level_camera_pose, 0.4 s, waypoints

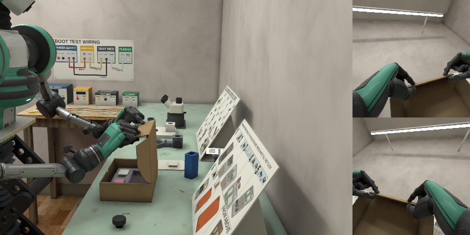R -116 303 1097, 75 20 63, 26 -97 0, 0, tips 14 37 123, 17 56 125, 7 45 63, -10 43 56, -22 42 51. L -114 302 1238, 74 19 -65, -24 97 1, 0, tips 13 -36 124, 17 -55 126, 7 -45 63, -10 -43 55, -22 -42 50. Base. Camera 1285, 1 22 98, 100 -2 0
R471576524575520563526403500000t500500500i500500500m500500500r500500500l500500500 L471576560574519435476597501000t500500500i500500500m500500500r500500500l500500500 B500500500

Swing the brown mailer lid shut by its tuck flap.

R471576525575519563525403499026t502481501i498525499m500499506r500498506l501498504 L472576560574518435476597501025t502518500i498475497m500501507r500502506l500502505
